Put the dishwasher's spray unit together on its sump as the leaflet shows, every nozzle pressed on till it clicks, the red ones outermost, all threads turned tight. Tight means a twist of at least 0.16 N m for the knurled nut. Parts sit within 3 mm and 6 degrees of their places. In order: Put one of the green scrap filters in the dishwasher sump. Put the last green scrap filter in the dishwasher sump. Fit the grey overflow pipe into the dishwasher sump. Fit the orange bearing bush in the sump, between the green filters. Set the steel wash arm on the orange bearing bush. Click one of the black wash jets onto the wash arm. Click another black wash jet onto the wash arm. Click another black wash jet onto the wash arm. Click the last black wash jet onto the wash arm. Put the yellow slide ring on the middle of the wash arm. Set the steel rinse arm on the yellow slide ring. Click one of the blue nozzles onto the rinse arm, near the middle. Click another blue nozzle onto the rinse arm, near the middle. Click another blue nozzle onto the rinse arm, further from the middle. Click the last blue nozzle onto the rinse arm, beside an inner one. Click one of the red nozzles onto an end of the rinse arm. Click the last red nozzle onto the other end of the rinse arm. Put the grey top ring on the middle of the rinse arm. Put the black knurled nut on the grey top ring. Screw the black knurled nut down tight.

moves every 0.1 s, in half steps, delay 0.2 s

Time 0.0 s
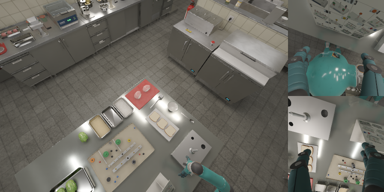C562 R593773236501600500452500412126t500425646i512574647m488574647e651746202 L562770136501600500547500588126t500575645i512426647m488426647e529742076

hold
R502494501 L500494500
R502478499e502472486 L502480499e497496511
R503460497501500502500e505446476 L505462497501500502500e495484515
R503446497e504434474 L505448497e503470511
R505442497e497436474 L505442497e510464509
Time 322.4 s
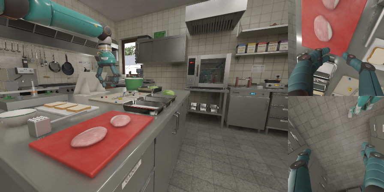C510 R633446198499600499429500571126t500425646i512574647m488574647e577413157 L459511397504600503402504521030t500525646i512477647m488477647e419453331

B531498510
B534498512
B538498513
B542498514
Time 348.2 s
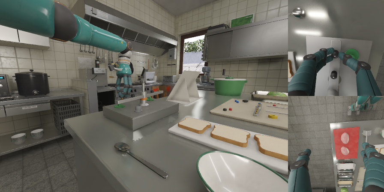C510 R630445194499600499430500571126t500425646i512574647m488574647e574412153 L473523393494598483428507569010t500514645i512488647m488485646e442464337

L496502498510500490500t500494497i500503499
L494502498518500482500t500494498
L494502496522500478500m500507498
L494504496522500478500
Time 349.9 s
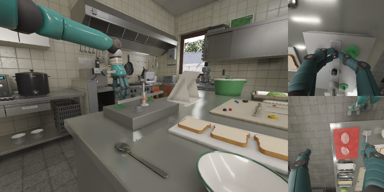C510 R630445194499600499430500571126t500425646i512574647m488574647e574412153 L472525392511599501429508570008t500513644i512489646m488486646e421460332

hold
Li500512495m500512496
hold
hold
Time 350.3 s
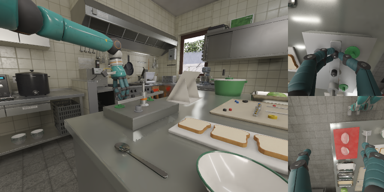C510 R630446194499600499430500571126t500425646i512574647m488574647e574412154 L472526392512599501429508570008t500513644i512489646m488486646e421461333

L500524502
L500526502
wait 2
L500516502496502506500t500486494i500511496m500511496
L500506502492502508500t500488495i500510497m500510497
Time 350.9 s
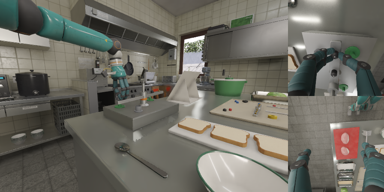C510 R630446194499600499430500571126t500425646i512574647m488574647e574412154 L472526392512599501429508570008t500513644i512489645m488486646e422461333

L502494502492500506500t500490496i500509497m500509497
L502484500498500504500t500493498i500507498m500506498
L502480500t500494498
L500482500500500500500m500506498
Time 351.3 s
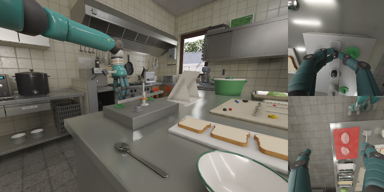C510 R630445194499600499430500571126t500425646i512574647m488574647e574412153 L472525392508600497429508570009t500513644i512488646m488486646e424461333

Lt500492497i500506498
L500498500
hold
hold
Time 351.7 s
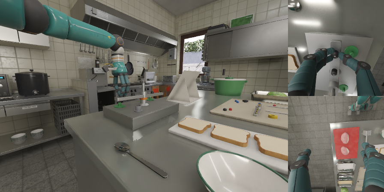C510 R630445194499600499430500571126t500425646i512574647m488574647e574412153 L472522392508600497429508570010t500514645i512489646m488486646e425460333

L500514500
L498528500500502500500
L500526500
hold
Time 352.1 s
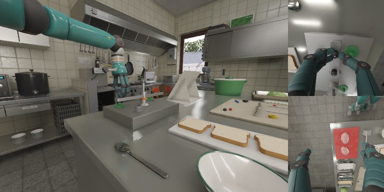C510 R630445194499600499430500571126t500425646i512574647m488574647e574412153 L472524392508600497429508570010t500514645i512488647m488485646e425460333

L500498500
L500490500e504488500
L500490502
hold
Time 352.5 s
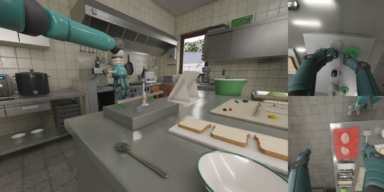C510 R630445194499600499430500571126t500425646i512574647m488574647e574412153 L472525392508600497429508570010t500514645i512488647m488486646e425461333

hold
Lt500493497i500507497
Lt500495498i500506498m500505499
Lt500498499i500502499m500502499
Lt500501500i500499500m500499500
Lt500502500i500498500m500498500
Lt500503500i500496500m500496500
Lt500504500i500495500m500496500
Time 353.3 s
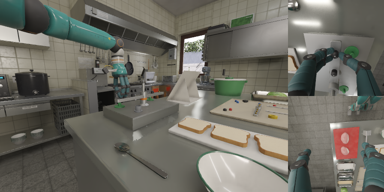C510 R630445194499600499430500571126t500425646i512574647m488574647e574412153 L472524392508600497429508570012t500515645i512487647m488484646e425460333

Lt500508500i500488500m500492500
Li500491500m500495500
Li500494500
Lm500499500
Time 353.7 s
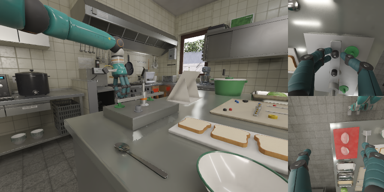C510 R630445194499600499430500571126t500425646i512574647m488574647e574412153 L472524392508600497429508570024t500521645i512480647m488479647e425460333

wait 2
L500492500
L500478500
L498460500
L498452498
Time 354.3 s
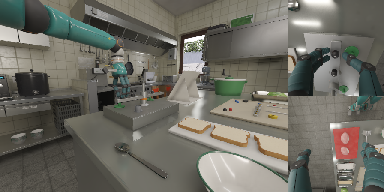C510 R630445194499600499430500571126t500425646i512574647m488574647e574412153 L472523392508600497429508570030t500524645i512476647m488477647e425460333

L500454498
L500464500
L500480500
L500494500
